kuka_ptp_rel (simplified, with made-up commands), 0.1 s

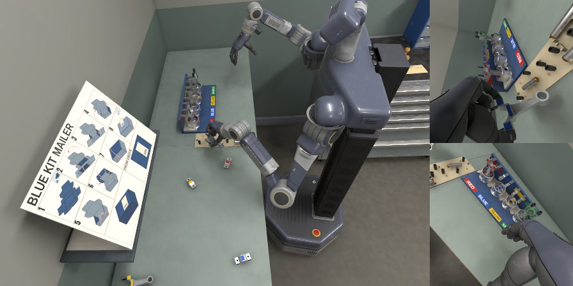R joints 74 81 -56 97 86 -103 -6, 421 -367 242, -23 -11 -97, 87 41 -26, 96, tips 15 -12 123, 21 106 124, 4 106 125, -13 107 122, -28 104 102. L joints 46 35 -64 112 36 -70 -44, 520 105 119, 57 14 -81, -35 93 -8, 35, tips 15 -12 124, 16 -79 125, 6 -45 63, -10 -43 56, -22 -42 51. Torso joints 590. Base. Camera 263 890 1074, 19 -61 -77, -98 -19 -9

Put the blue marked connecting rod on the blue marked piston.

R: PTP_REL {A1 0.04, A2 -0.07, A3 -0.04, A4 0.04, A5 -0.04, A6 0.04, A7 -0.03}
L: PTP_REL {A1 -5.26, A2 0.98, A3 -0.95, A4 -1.41, A5 -6.44, A6 2.04, A7 3.67}
L: GRIP(20.0)
